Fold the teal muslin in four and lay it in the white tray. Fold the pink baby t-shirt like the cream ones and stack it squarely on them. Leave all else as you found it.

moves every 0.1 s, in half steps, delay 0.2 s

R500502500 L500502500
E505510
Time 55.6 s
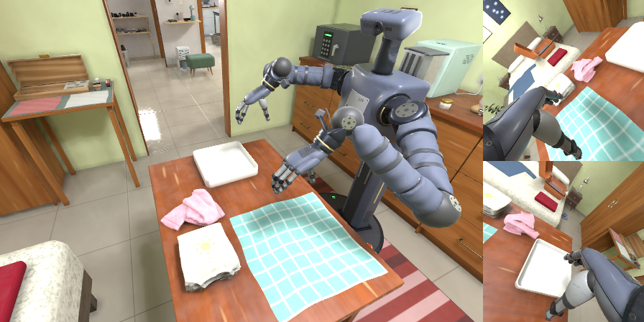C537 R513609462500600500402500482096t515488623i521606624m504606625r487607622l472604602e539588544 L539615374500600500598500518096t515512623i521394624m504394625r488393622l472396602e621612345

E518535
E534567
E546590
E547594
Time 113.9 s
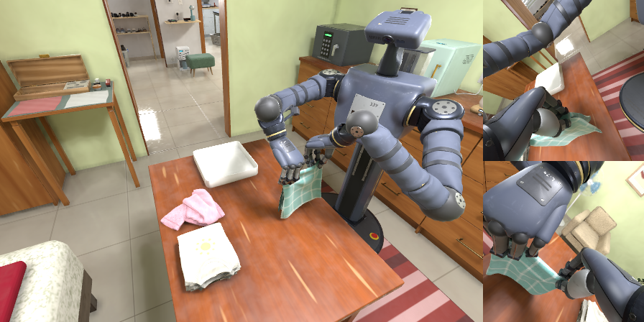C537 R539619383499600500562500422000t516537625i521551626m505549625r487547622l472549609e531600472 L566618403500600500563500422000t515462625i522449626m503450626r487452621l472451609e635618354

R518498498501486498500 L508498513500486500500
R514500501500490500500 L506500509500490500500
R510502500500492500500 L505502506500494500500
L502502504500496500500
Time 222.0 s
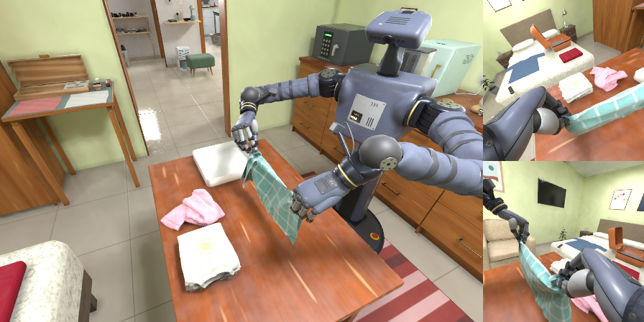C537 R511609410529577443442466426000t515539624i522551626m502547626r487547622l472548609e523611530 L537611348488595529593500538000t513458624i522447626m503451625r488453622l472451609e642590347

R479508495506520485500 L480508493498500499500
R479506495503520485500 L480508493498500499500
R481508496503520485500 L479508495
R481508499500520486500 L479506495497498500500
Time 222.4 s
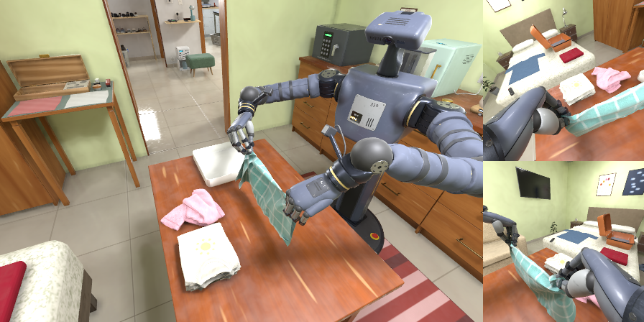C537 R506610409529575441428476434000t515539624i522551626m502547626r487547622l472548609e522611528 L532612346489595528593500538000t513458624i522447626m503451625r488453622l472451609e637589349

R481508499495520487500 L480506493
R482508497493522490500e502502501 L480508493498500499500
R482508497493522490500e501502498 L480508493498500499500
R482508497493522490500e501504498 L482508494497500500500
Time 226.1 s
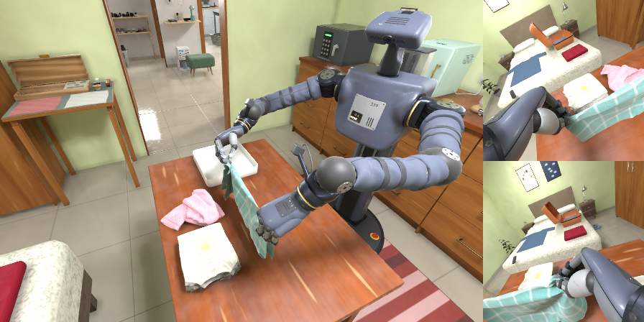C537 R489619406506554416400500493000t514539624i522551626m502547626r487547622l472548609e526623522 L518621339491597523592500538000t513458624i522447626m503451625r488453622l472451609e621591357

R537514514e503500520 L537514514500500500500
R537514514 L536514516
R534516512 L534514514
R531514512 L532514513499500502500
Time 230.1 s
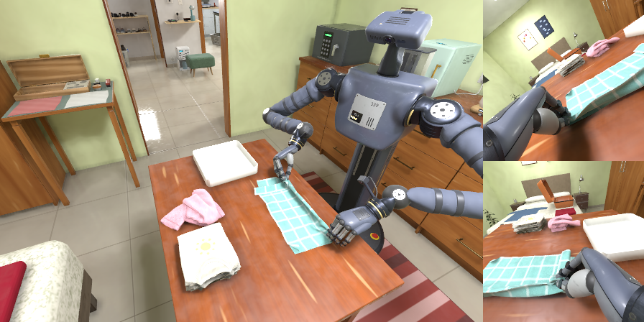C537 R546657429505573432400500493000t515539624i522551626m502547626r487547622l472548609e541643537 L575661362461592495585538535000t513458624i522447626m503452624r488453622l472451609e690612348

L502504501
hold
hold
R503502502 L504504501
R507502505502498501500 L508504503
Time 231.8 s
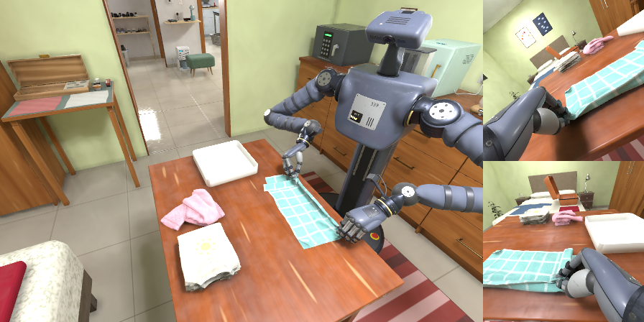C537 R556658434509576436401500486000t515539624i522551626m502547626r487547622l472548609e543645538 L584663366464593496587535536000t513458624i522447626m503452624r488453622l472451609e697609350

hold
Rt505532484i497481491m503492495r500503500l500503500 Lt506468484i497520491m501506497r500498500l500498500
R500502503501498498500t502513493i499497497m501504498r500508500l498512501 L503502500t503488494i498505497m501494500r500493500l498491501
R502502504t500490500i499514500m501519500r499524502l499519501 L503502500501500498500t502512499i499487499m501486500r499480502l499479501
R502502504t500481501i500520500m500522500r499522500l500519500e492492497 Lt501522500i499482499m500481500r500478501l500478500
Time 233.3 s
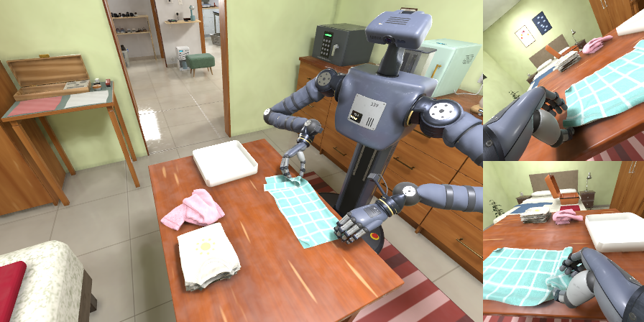C537 R557658435510577437401500485036t515521624i521573626m504573626r487573622l472575609e543644539 L585663366465593497587534536036t515479624i521428625m504427626r487427622l473426610e698608350

L513502492
L509500494501498498500
hold
hold
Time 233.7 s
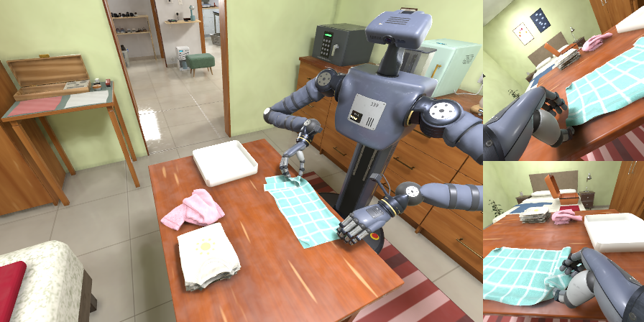C537 R557658436510577437401500485036t515521624i521573626m504573626r487573622l472575609e542644540 L588663365467594497588532536036t515479624i521428625m504427626r487427622l473426610e700606350

L500502500
R498502499500498500500t500504500i500495500m500495500r500495500l500495500 Lt500496500i500504500m500505500r500504500l499503500
R496498499503494500500i500494500r500494500l500494500 L502498497501502498500t500495500i500505500m500506500r500505500
R494494498504492501500t500504500i500494500m500494500r500494500l500494500 L503494492502502497500i500505500m500506500r500505500l500504500
R491486499506486502500t500504500i500494500m500494500r500494500l500495500 L501488488501500496500t500496500i500505500m500506500r500505500l500505500
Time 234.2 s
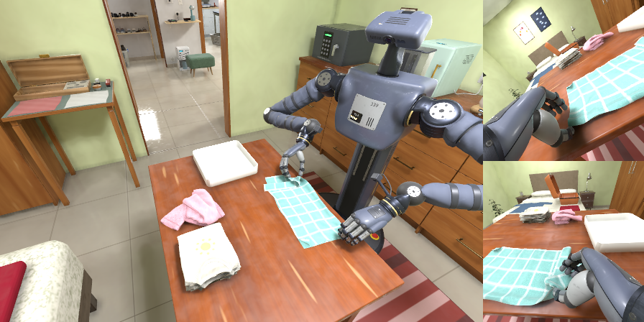C537 R556658436510577437401500484032t515523624i521570626m504570626r487571622l472572609e542643540 L588662365467594497588531537032t515477624i521430625m504430626r487429622l472427610e700606351

R490480497509480501500i500494500m500494500r500494500l500495500 L502484487502500494500i500505500m500506500r500505500l500505500
R488476499510478503500t500504501i500494500m500494500r500494500l500495500 L501480488503500492500t500497500i500505500m500506499r500505500l500505500
R490474500510476503500t500504500i500493499m500494499r500494499l500495500 L500482493503500492500t500497500i500505500m500506499r500505500l500506500
R488476499511476505500t500505500i500493500m500494500r500494499l501495500 L496482495501500491500t500496500i500505500m500505500r500505500l500506500
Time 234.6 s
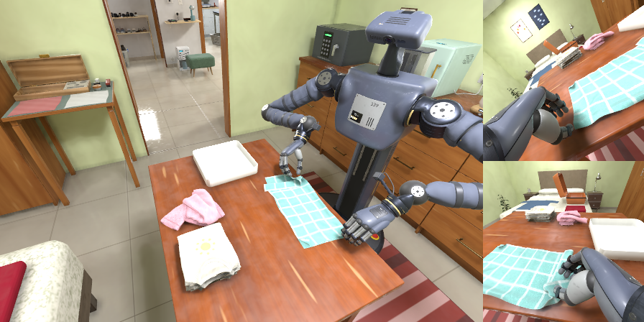C537 R555655435516581443404500473020t515527624i521562626m504563626r487563622l472565609e537637541 L589659362471596499589527537021t515472624i521436625m504437626r487436622l472433610e701603350

R488478496511474508500t500506500i500494500m500495500r500494500l501496500 L492482497499500492500i500505500m500504500r500505500l500506500e486488492
R487480494511474508500i500495500m500495500r500495500l500496500 L487484501499500492500t500496500i500506500m500505500r500505500l500506500
R487478494510476507500t500505500i500495500m500495500r500495500l500496500 L482484502499500492500t499496500i500506500m500505500r500505500l500506500
R487480491510476507500t500506500m500495500r500496500l500496500 L477484501499500492500t499496500i500506500m500505500r500505500l500506500
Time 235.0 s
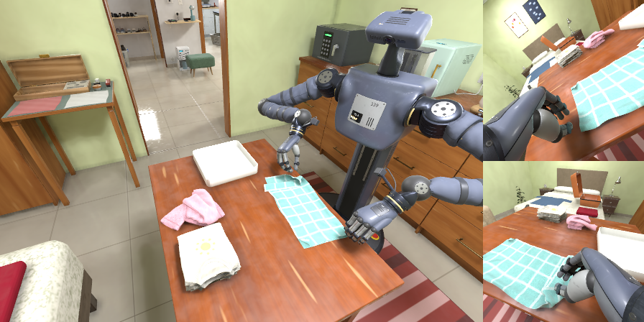C537 R552650435522586454410499456007t515533625i521555626m504556626r487556622l473559609e533629541 L588655361477597499590522537011t516468624i521442626m504443625r487442622l472440610e698602349

R487482491511476508500t500506500l500496500e478462487 L476484503499498492500t500496500i500505500r500505500
R489484492511476508500t500506500l500497500 L474486501497498493500t500495500m500502500
R491486491511476508500t500508497i500495498m500498499 L473488500497500493500t500495500
R491488491511476508500t501516494i499491496m500496498 L473492500499500492500t500495500
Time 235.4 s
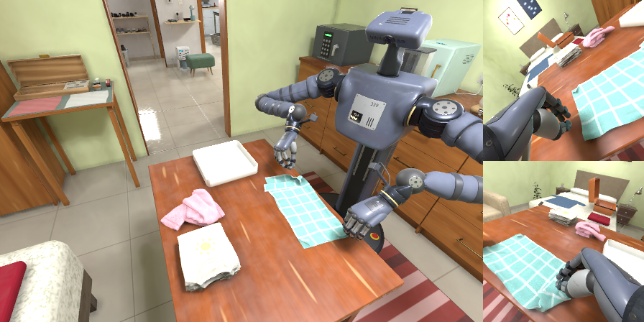C537 R550645434524591465420498440000t515539625i521551626m504551626r487551622l472554609e529622539 L584651362483599498591516537000t515464624i521448626m504449625r487448622l472447610e690603347

R493490490511474508500t502517493i499490496m500496498 L473492500499498492500
R497496490510474507500t502515494 L473496500497498493500t501491497i499506498m500503499
R499498492510476507500t501505498i500495498m500499499 L474498501497500493500t502482493i499510496m500505498
R500500493506476509500t501501499i500497499m501500500 L479500502499500494500t502481492i499511495m500505497
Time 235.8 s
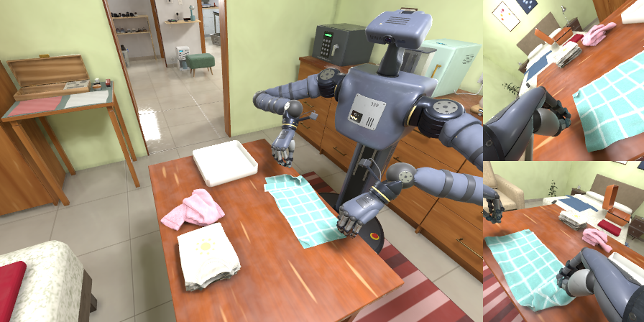C537 R548643432524595477432499426000t515543624i521551626m504549625r487551622l472553609e526619535 L578649362489599497592512538000t515460625i521449626m504450625r487449622l472447610e682604345

R500500493503474510500 L480502503t502488495i499508496m500502498
R503502492501474508500t500502499 L480502503501500498500t501496498i500504498m501500499
R503502492501474508500i500497499 L479502502502500497500t501500499i500502499m501500500
R503502490501474508500t500503499m499500500 L479502502
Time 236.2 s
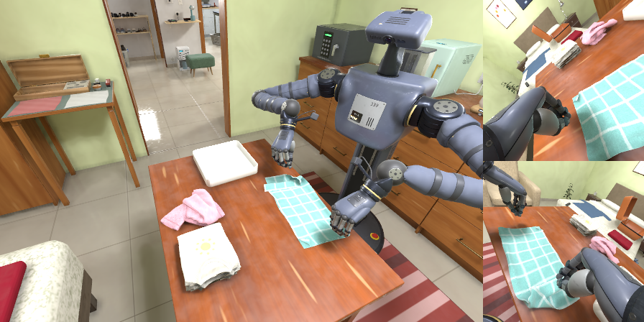C537 R548642431521597486447499415000t515541624i521551626m505550625r487551622l472553609e525617533 L573649362492600497592509538000t514456623i521449626m503451624r487449622l472447610e675605344

R503502490501474508500 L480504503500500497500
R503502490501474508500 L480504503500500497500
R504502491501474508500 L479504505501500498500
R503502490501474508500 L479504505502500497500
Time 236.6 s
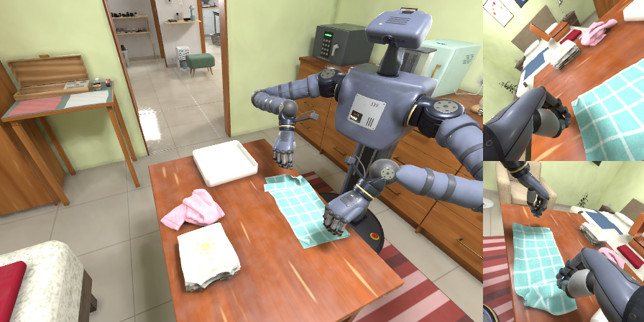C537 R549642429517598491465497406000t515541624i521551626m504550625r487551622l472553609e525616531 L569649363494600497592506538000t515459623i522449625m504451625r487449622l472447610e670606344

R503502490503472510500 L482504504
R503502490503472510500 L482504504501500498500
R505502489501474508500 L479506505501500498500
R505502489501474508500 L479508505500500497500
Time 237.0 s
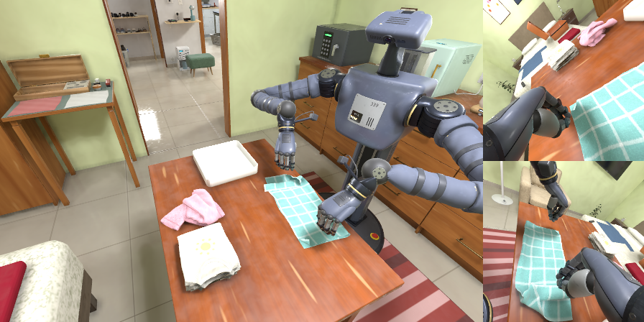C537 R549642427512599495485497401000t515541624i521551626m504550625r487551622l472553609e524615528 L565649363496600499593504538000t515459623i522449625m504451625r487449622l472447610e665607344

R505500486501474508500 L481508506500500497500
R505500486501474508500 L481508506501500498500t500498500
R506502487501474508500e493484478 L481510506502500497500
R505504489503478507500 L483510507
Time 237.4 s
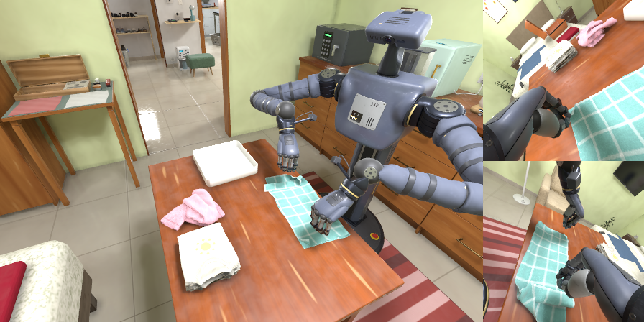C537 R550642424506600498504498400000t515541624i521551626m504550625r487551622l472553609e523614524 L561650365498600499593502538000t515459623i522449625m504451625r487449622l472447610e660608345

R504502491503482507500 L485508504
R503502495501486506500 L490508503i499503499
R502502497500490503500t501504500 L493506503501500498500
R501502498 Lt501497499
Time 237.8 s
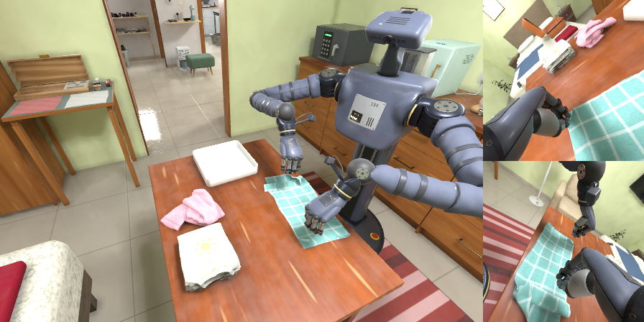C537 R551642422501600500520500402000t515541624i521551626m504550625r487551622l472553609e522613520 L557652366500600500593500538000t515459624i522449625m504451625r487449622l472447610e656609345

R501502498500498500500t501504499i499497499
Rt501503499
R500502500
Ri500497499 Li500503499
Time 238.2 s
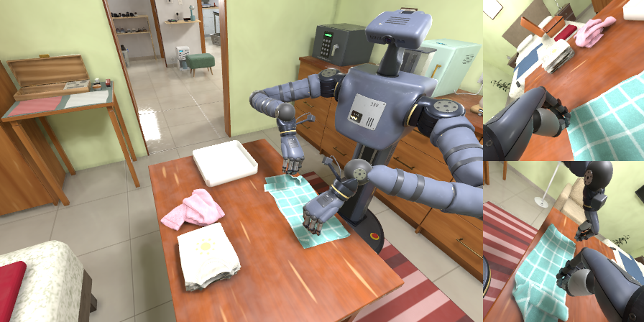C537 R551642422500600500524500403000t515542624i521552626m504550625r487551622l472553609e522613519 L557652366500600501593499538000t515458624i521449626m504451625r487449622l472447610e655609346

Rt500503499
Lt500498499
hold
hold
hold
hold
Lt501497500
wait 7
Rt501503499i500496499
hold
Lt500498499
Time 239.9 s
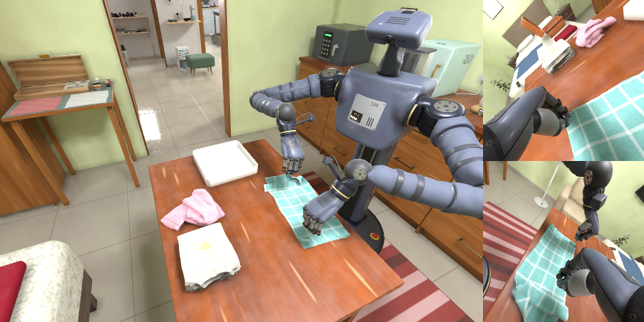C537 R551642422500600500524500403000t515542624i521552626m504550625r487551622l472553609e522613519 L557652366500600501593500538000t515458624i521449626m504450625r487449622l472447610e655609346

Ri499497499
hold
Rt500503499i500498499
Ri500498499
hold
Rt501503499
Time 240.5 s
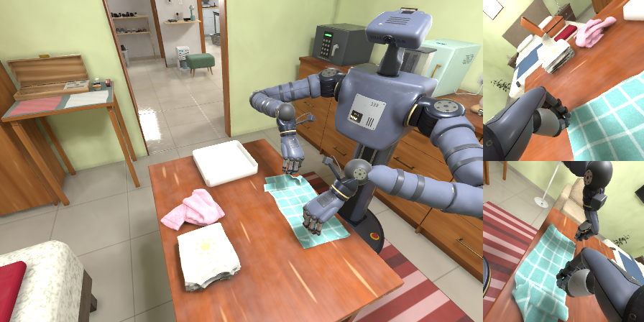C537 R551642422500600500524500403000t514541624i521550625m504550625r487551622l472553609e522613519 L557652366500600501593500538000t515459624i521449626m504451625r487449622l472447610e655609346

hold
Lt501497499
hold
hold
Ri500501500
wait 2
Rt501503498 Lt500498499
Ri501501500
hold
Rt501503499i501502500m500501500r500501500l500501501 Li500502499m500499500r500499500l500499500
Rt500490502i501511503m500514503r499512503l498510502 L500502500499498502500t500507501i500493501m499490501r499490501l498491501
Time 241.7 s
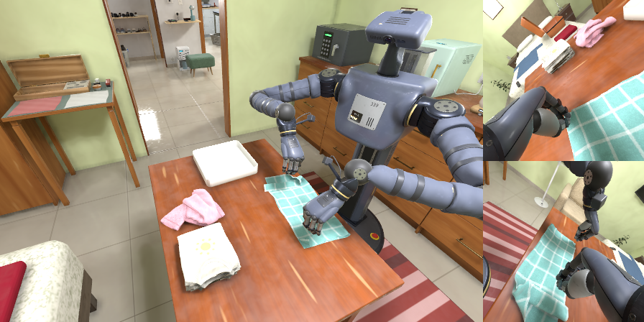C537 R551642422500600500524500403000t514539624i521548625m504550625r487551622l472553609e522613519 L557652366500600501593500538000t515459623i521449625m504451625r487449622l472447610e655609346

R502502501502500501500t500468503i501537504m500531504r499532503l497529502 L498502499498498503500t500522502i502474503m499475503r499476501l498481502
R502502504502498501500t500457501i501550501m500541501r499543500l499540497 L497504498498496503500t500530501i500471500m500474501r500472500l500472500e498492499
R504502505502496501500t501465498i499537498r501532498l500530496 L497502498497496505500t500525500i499479499m500476499r501481499
R504502505l503517494 L497502498497494505500i498488497r501489499l501487498
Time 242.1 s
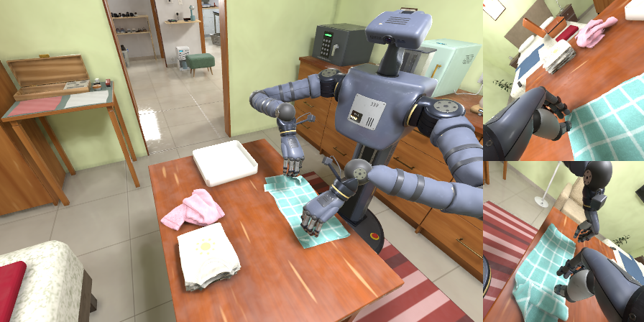C537 R551642422499600501524501403052t514512627i523579629m504578629r486580625l469581611e522612519 L556652366499600499592502539034t515477625i523428628m504429627r487428623l470428612e655609346

R504502505503498500500i499507498m500510498r501508498l502508496 L497502498497494505500i499494499r500493499l501493499
R504504505504498501500 L495502497497494505500l501496499
R504504505503496502500t500500501i499502499 L495502497497494508500
R505504503502496501500 L497502498497494508500
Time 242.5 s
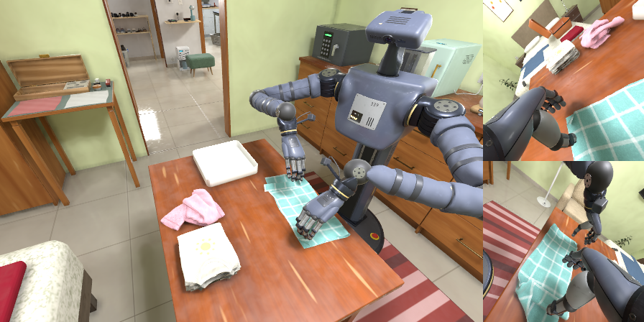C537 R552643423499600503526503403090t515494624i522599626m504598626r487599622l473596607e522612519 L555652365495600497590506543060t514491625i521416625m504416625r487416621l472414610e655609346

R505504503503496500500t500501500 L497502498495494507500
R505504506 L497502498495494507500
R504504505503498502500 L496502499497494505500
R504504505503498502500 L497502498497494505500
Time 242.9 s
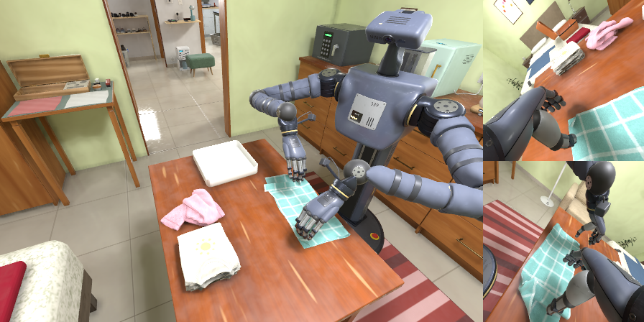C537 R553643424499600505528505404089t515495625i521599625m504599626r487600622l473596606e522612519 L554652364490599493588512547060t514491624i521416625m504416625r487415621l472414609e655610346

R505504503502496501500 L497502498495494507500
R505506503503496500500 L498502496495494507500
R505506503 L497502498497494505500
R505504503503498502500 L497502498498494506500
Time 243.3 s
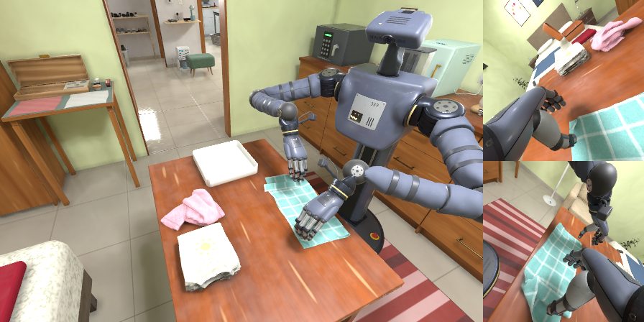C537 R554644425497600507531507405090t515494624i521599625m504599626r487600622l473596606e522612519 L553652363486599490585517550060t515491624i521416625m504416625r487415621l472414609e655612346

R504506505503496502500 L497502498497494508500
R505506503 L497502498495494507500
R505506503503498500500 L497504498495494507500
R504506505504496501500 L497504498497494505500
